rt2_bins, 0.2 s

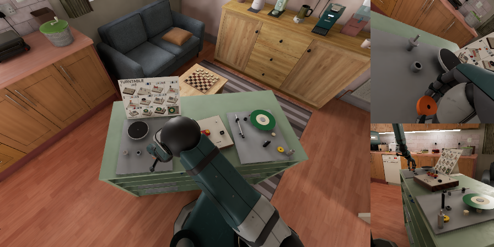R 179 536 66, 0 0 -100, 25 97 0, 33, tips 15 22 124, 24 69 125, 6 71 125. Base. Head 32 58. Camera -2 210 943, 45 28 -85, 53 -85 0

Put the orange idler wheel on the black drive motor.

0 162 119 140 128 128 111 207 127 129 128 128 128 128 128 128 128 128 128 128 128 128
